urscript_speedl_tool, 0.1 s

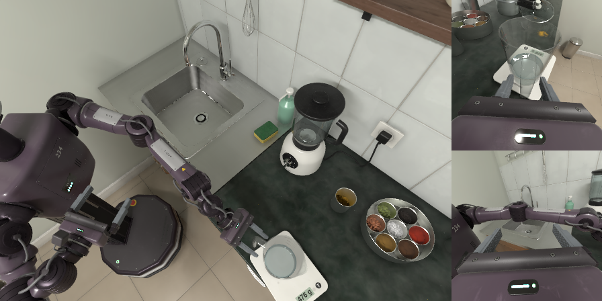R -390 623 243, 28 13 95, 95 11 -30, 110. L 27 848 149, 70 53 -47, -55 0 -83, 55. Camera 1850, -8 85 51, 100 10 0

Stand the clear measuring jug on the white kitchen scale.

speedl(in_tool([0.000, 0.000, 0.000, 0.00, 0.00, 0.00]), a=5) # right
rq_move(0) # right
speedl(in_tool([-0.003, -0.001, -0.178, 0.00, 0.00, 0.00]), a=5) # left
rq_move(128) # left
